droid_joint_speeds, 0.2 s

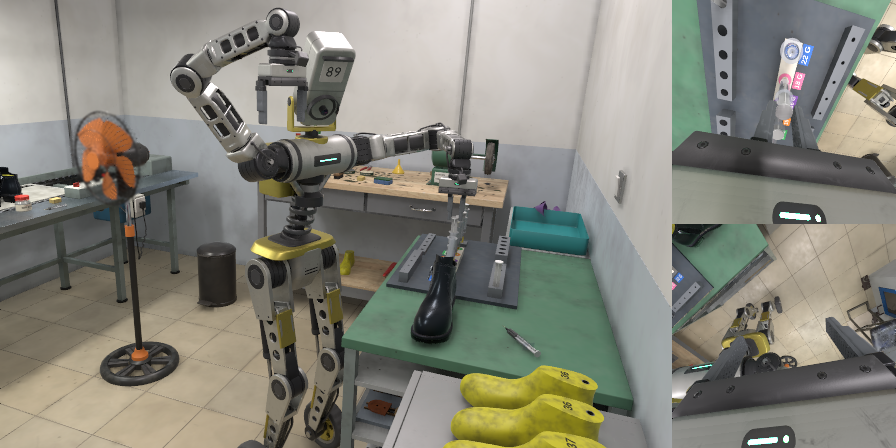R joints 16 143 19 96 -29 111 -160, 251 -316 516, 0 0 -100, 0 -100 0, 110. L joints 107 59 -102 109 -81 88 -19, 421 259 205, 2 -1 -100, -93 -37 -1, 22. Torso joints 473. Base. Camera 1168 -1156 624, -63 72 -28, 74 67 4

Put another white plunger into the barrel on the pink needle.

[-0.02, 0.02, 0.02, -0.06, 0.01, 0.03, -0.02, 0.00, -0.13, -0.01, -0.14, 0.02, -0.14, -0.22, 0.01, 0.87, -0.013, 0.000, 0.000, 0.00]
